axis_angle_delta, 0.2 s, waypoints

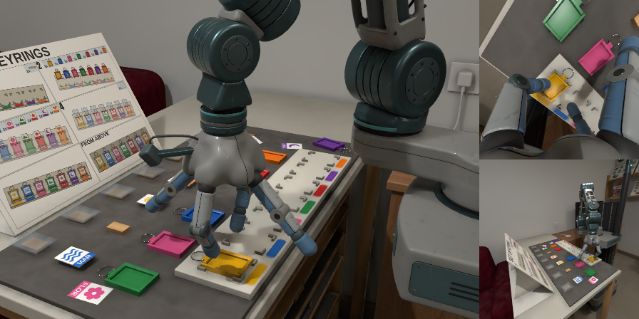R 389 221 906, 0 -1 -100, -1 -100 1, 50, tips 0 -34 157, 124 0 138, 0 35 157, -124 0 138. Camera 106 743 1276, 41 -82 -39, -89 -45 0

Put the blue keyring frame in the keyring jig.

position: 3.4 -3.5 1.1; rotation: -0.30 0.80 -0.51 0.1; gripper: 5.1; thumb: 0.0 0.0 0.0; index: -0.1 0.0 0.0; middle: 0.0 0.0 0.0; ring: 0.1 0.0 0.0
